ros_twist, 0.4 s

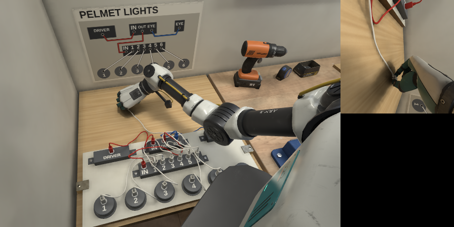R 639 -224 17, 64 -1 -77, 7 100 5, 0, tips 14 35 124, 16 57 125, 7 44 70, -10 40 63, -20 39 57. Base. Camera 112 157 677, 40 -54 -74, -78 -63 4

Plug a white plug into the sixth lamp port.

twist: {linear: {x: -0.142, y: -0.037, z: 0.115}, angular: {x: 0.09, y: 0.42, z: 0.02}}
gripper: {position: 0.000}
thumb: {thumb_x: 0.001, thumb_y: -0.013, thumb_z: 0.006}
index: {index_x: -0.002, index_y: 0.013, index_z: 0.004}
middle: {middle_x: 0.000, middle_y: 0.000, middle_z: -0.010}
ring: {ring_x: 0.000, ring_y: 0.000, ring_z: -0.006}
little: {little_x: -0.001, little_y: 0.001, little_z: -0.005}
cmd_vel: {linear: {x: 0.000, y: 0.000}, angular: {z: 0.000}}
